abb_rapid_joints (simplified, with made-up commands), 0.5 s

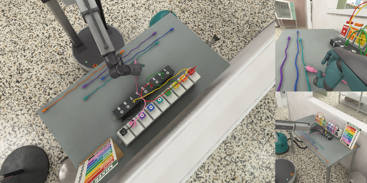R joints 12 72 202 47 -84 -65, 659 22 25, -41 31 -86, 61 80 0, 8, tips 18 29 104, 18 67 106, 6 36 87, -9 31 78, -18 33 70. Torso joints 662. Base. Camera 1008 -258 948, -20 18 -96, 61 79 2
MoveAbsJ [12.2,71.8,202.2,46.5,-84.1,-64.8], v10, fine, tool0;
g_MoveTo 7.6;
Set_thumb [17.7,28.9,104.0];
Set_index [18.1,67.2,105.6];
Set_middle [6.3,35.9,86.6];
Set_ring [-8.6,31.2,78.4];
Set_little [-18.4,32.7,70.1];
Set_torso [662.0];
Set_base [0.0,0.0,0.0];

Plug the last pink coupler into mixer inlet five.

MoveAbsJ [11.3,69.7,180.0,47.1,-81.6,-65.3], v200, fine, tool0;
g_MoveTo 8.1;
Set_thumb [17.8,28.1,103.9];
Set_index [18.1,66.9,105.5];
Set_middle [5.9,35.5,85.9];
Set_ring [-8.6,31.0,77.6];
Set_little [-18.2,32.8,70.4];
Set_base [0.1,0.0,0.0];
